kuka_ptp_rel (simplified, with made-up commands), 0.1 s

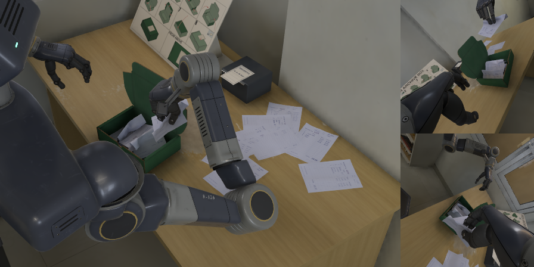R joints 22 66 -54 100 78 -91 -34, 433 2 207, 20 -1 -98, -10 99 -3, 0, tips 17 43 122, 23 57 125, 6 55 124, -10 43 56, -22 42 51. L joints 86 43 -48 92 88 -94 -57, 421 386 136, 22 -22 -95, -67 67 -31, 62, tips 15 -8 124, 23 -86 125, 6 -85 125, -10 -40 66, -21 -39 59. Torso joints 494. Base. Camera -251 -726 1060, 55 50 -67, 68 -73 0

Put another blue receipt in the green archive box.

R: PTP_REL {A1 1.78, A2 -0.68, A3 -1.73, A4 1.91, A5 0.03, A6 0.84, A7 -0.49}
L: GRIP(62.0)
